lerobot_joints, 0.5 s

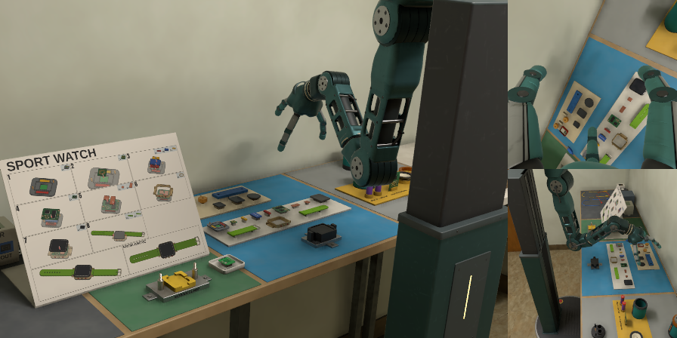R joints 14 3 129 10 -64 166, 513 -88 203, 47 -11 -88, -88 -2 -47, 148, tips 0 -84 153, 73 42 153, -73 42 153. Torso joints 779. Base. Camera -870 1082 694, 76 -57 -32, -59 -81 5
{"j1.pos": 13.7, "j2.pos": 2.8, "j3.pos": 129.5, "j4.pos": 9.6, "j5.pos": -64.3, "j6.pos": 165.9, "grip.pos": 100, "thumb_x.pos": 0.0, "thumb_y.pos": -84.2, "thumb_z.pos": 152.5, "index_x.pos": 72.7, "index_y.pos": 42.0, "index_z.pos": 152.6, "middle_x.pos": -72.7, "middle_y.pos": 42.0, "middle_z.pos": 152.6, "t1.pos": 779.0, "forward.pos": 0.0, "left.pos": 0.0, "turn_left.pos": 0.0}

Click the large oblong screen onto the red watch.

{"j1.pos": 13.8, "j2.pos": 2.7, "j3.pos": 129.6, "j4.pos": 9.7, "j5.pos": -64.3, "j6.pos": 165.8, "grip.pos": 100, "thumb_x.pos": 0.0, "thumb_y.pos": -84.1, "thumb_z.pos": 152.5, "index_x.pos": 72.7, "index_y.pos": 42.0, "index_z.pos": 152.6, "middle_x.pos": -72.7, "middle_y.pos": 42.0, "middle_z.pos": 152.6, "t1.pos": 779.0, "forward.pos": 23.0, "left.pos": 2.6, "turn_left.pos": 13.5}
